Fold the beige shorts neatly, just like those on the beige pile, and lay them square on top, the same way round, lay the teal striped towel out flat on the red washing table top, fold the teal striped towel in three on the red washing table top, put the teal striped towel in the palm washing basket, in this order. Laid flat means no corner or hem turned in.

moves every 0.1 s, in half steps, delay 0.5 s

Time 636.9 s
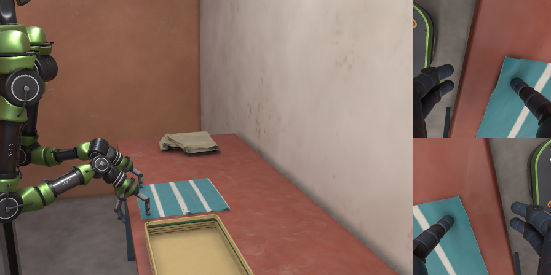C516 R434681619524597504403524492074t500454645i512545646m488545646e340641558 L418681681523597508588476541074t500547646i512455647m488455647e306640686

R491502495502500496500t500512498i500490499m500490499 L492502497502500496500t500497500i500503500m500503500
R491502495502500496500t500505500i500495500m500495500 L492500499502500496500t500495500i500505500m500505500
R492502497499500494500t500504500 L492500499501500494500t500495500i500504500m500504500
R490502497499500494500t500505500i500497500m500497500 L492500499503500494500t500495500i500505500m500505500
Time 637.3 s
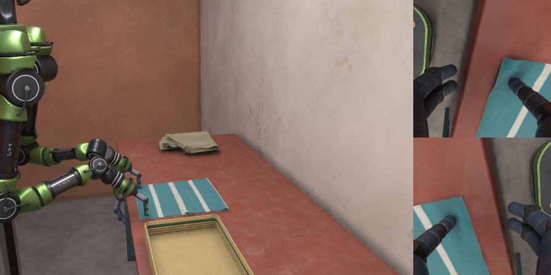C516 R433681619527596504404527492063t500459645i512539646m488539646e339640556 L417681681525596510587473540066t500543646i512460647m488460647e303639687

R490502497499500494500t500503501i500498501m500498501 L492500499503500494500t500495500i500504500m500504500
R491502495501502494500t500505500i500496500m500496500 L492500499503500494500t500495500i500505500m500505500
R492502497501502492500t500512498i500491499m500491499 L492500499503500494500t500495500i500504500m500504500
R492502497501500492500t500505500i500495500m500496500 L492500499503500492500t500495500i500505500m500505500
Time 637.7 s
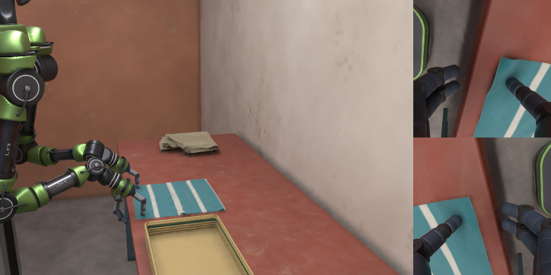C516 R432681618530595505405530492051t500465645i512533646m488533646e338639554 L415681681528595511587470540059t500540645i512464647m488464647e301639688

R492502497501500492500t500504500 L492500499503500492500t500495500i500504500
R491502495501500490500t500503500i500497500m500497500 L492502499505500489500t500495500i500505500m500505500
R491502495501500490500t500502500i500498500m500498500 L492502497505500489500t500495500
R492502497501500488500t500504499i500497499m500497499 L490502497505500489500t500495500i500505500m500505500
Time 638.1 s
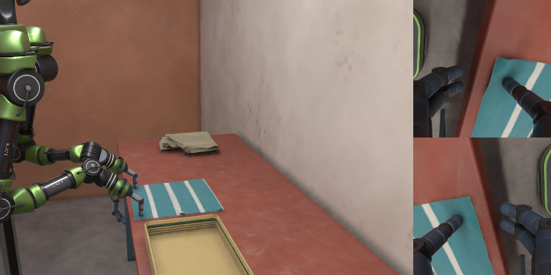C516 R431681617535594504407535493044t500468645i512530646m488529646e336638551 L414681681532594513585465539047t500534645i512469647m488469647e298637690

R492502497501500488500t500511497i500492498m500492498 L490502499505498489500t500495500
R492502497500500486500t500504501i500496501m500496501 L490502499507498487500t500496499
R489502495500500484500m500497501 L490502499506498485500t500489497i500508498m500508498
R490504497502500484500t500501502i500498501m500498501 L490502499506500485500t500495500i500504500m500504500
